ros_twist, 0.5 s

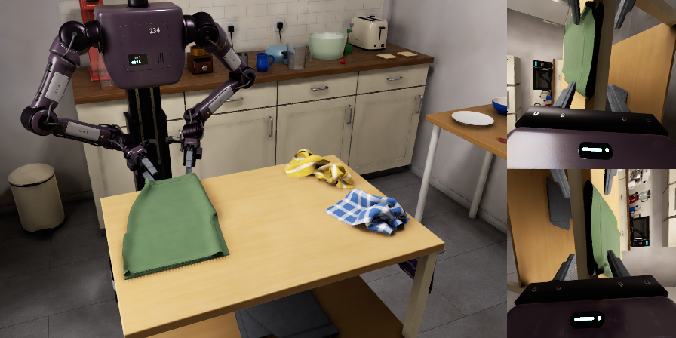R 303 -50 829, 87 34 -36, 38 0 92, 60. L 304 75 830, 87 -34 -36, -39 0 -92, 60. Base. Camera 1718 -237 1597, -82 33 -47, 37 93 0

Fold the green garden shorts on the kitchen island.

right_twist: {linear: {x: 0.016, y: 0.001, z: 0.000}, angular: {x: 0.00, y: 0.00, z: 0.00}}
right_gripper: {position: 0.057}
left_twist: {linear: {x: 0.017, y: -0.001, z: -0.001}, angular: {x: -0.01, y: -0.01, z: 0.00}}
left_gripper: {position: 0.057}
cmd_vel: {linear: {x: 0.000, y: 0.000}, angular: {z: 0.000}}
